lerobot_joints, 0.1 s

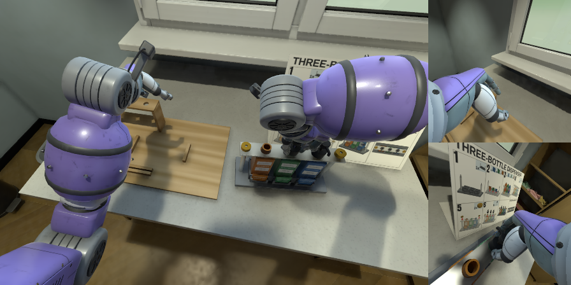R joints 107 38 -104 118 59 -110 149, 436 -185 160, 0 -1 -100, 37 -93 1, 24, tips 15 25 124, 23 66 124, 7 63 125, -11 43 56. L joints 42 13 -11 127 1 -93 72, 538 156 244, 44 -44 -78, -71 -71 0, 27, tips 15 -18 124, 15 -76 126, 7 -44 74, -10 -40 66. Torso joints 455. Base. Head 3 54. Camera 149 3 570, 58 3 -81, 5 -100 0
{"right_j1.pos": 107.3, "right_j2.pos": 38.1, "right_j3.pos": -104.3, "right_j4.pos": 118.4, "right_j5.pos": 58.5, "right_j6.pos": -109.6, "right_j7.pos": 149.2, "right_grip.pos": 25, "right_thumb_x.pos": 15.2, "right_thumb_y.pos": 25.2, "right_thumb_z.pos": 124.0, "right_index_x.pos": 23.5, "right_index_y.pos": 65.7, "right_index_z.pos": 124.4, "right_middle_x.pos": 7.0, "right_middle_y.pos": 62.8, "right_middle_z.pos": 125.5, "right_ring_x.pos": -10.5, "right_ring_y.pos": 43.3, "right_ring_z.pos": 55.9, "left_j1.pos": 41.8, "left_j2.pos": 12.6, "left_j3.pos": -10.7, "left_j4.pos": 126.8, "left_j5.pos": 0.6, "left_j6.pos": -93.2, "left_j7.pos": 72.3, "left_grip.pos": 28, "left_thumb_x.pos": 14.6, "left_thumb_y.pos": -18.2, "left_thumb_z.pos": 124.3, "left_index_x.pos": 15.2, "left_index_y.pos": -75.7, "left_index_z.pos": 125.6, "left_middle_x.pos": 6.5, "left_middle_y.pos": -43.9, "left_middle_z.pos": 73.8, "left_ring_x.pos": -9.8, "left_ring_y.pos": -40.4, "left_ring_z.pos": 66.2, "t1.pos": 454.7, "forward.pos": 0.0, "left.pos": 0.0, "turn_left.pos": 0.0, "pan.pos": 2.9, "tilt.pos": 54.3}

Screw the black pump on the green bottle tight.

{"right_j1.pos": 107.4, "right_j2.pos": 38.4, "right_j3.pos": -104.5, "right_j4.pos": 118.8, "right_j5.pos": 58.0, "right_j6.pos": -109.3, "right_j7.pos": 148.4, "right_grip.pos": 10, "right_thumb_x.pos": 15.3, "right_thumb_y.pos": 29.2, "right_thumb_z.pos": 123.0, "right_index_x.pos": 23.5, "right_index_y.pos": 64.7, "right_index_z.pos": 124.4, "right_middle_x.pos": 7.0, "right_middle_y.pos": 58.8, "right_middle_z.pos": 124.5, "right_ring_x.pos": -10.8, "right_ring_y.pos": 42.6, "right_ring_z.pos": 55.7, "left_j1.pos": 41.8, "left_j2.pos": 12.6, "left_j3.pos": -10.7, "left_j4.pos": 126.8, "left_j5.pos": 0.6, "left_j6.pos": -93.2, "left_j7.pos": 72.3, "left_grip.pos": 28, "left_thumb_x.pos": 14.6, "left_thumb_y.pos": -18.0, "left_thumb_z.pos": 124.3, "left_index_x.pos": 15.2, "left_index_y.pos": -75.6, "left_index_z.pos": 125.6, "left_middle_x.pos": 6.6, "left_middle_y.pos": -44.0, "left_middle_z.pos": 73.4, "left_ring_x.pos": -9.8, "left_ring_y.pos": -40.4, "left_ring_z.pos": 65.5, "t1.pos": 454.7, "forward.pos": 0.0, "left.pos": -0.1, "turn_left.pos": 0.0, "pan.pos": 2.8, "tilt.pos": 54.2}
